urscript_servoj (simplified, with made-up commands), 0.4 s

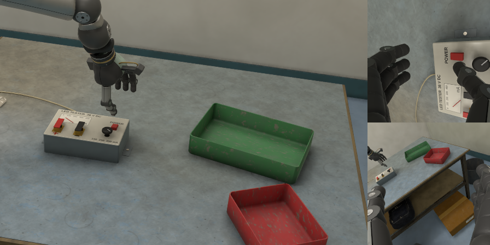R joints 124 72 -122 127 -7 19 -158, 516 -83 1107, 33 91 -25, 87 -40 -30, 126, tips 0 -75 145, 23 74 147, 0 74 147, -23 74 147. L joints 36 115 -54 92 -58 -1 161, 320 794 901, 18 38 -91, -12 -91 -40, 64, tips 0 46 146, 23 -35 146, 0 -36 147, -23 -35 146. Torso joints 626. Camera 696 -554 1715, -12 84 -53, 98 20 9
right: servoj([2.1679, 1.2492, -2.1280, 2.2144, -0.1173, 0.3240, -2.7496])
right: rq_move(0)
right: set_thumb([0.000, -0.075, 0.145])
right: set_index([0.023, 0.074, 0.147])
right: set_middle([0.000, 0.074, 0.147])
right: set_ring([-0.023, 0.074, 0.147])
left: servoj([0.6219, 2.0055, -0.9500, 1.6134, -1.0143, -0.0130, 2.8073])
left: rq_move(126)
left: set_thumb([0.000, 0.046, 0.146])
left: set_index([0.023, -0.035, 0.146])
left: set_middle([0.000, -0.036, 0.147])
left: set_ring([-0.023, -0.035, 0.146])
set_torso([0.626])

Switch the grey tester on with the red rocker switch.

right: servoj([2.1665, 1.2470, -2.1283, 2.2136, -0.1161, 0.3229, -2.7498])
left: servoj([0.6386, 2.0723, -0.8716, 1.6627, -1.1055, 0.0270, 2.8201])
left: rq_move(141)
left: set_thumb([0.000, 0.039, 0.145])
left: set_index([0.023, -0.036, 0.146])
left: set_ring([-0.023, -0.036, 0.146])
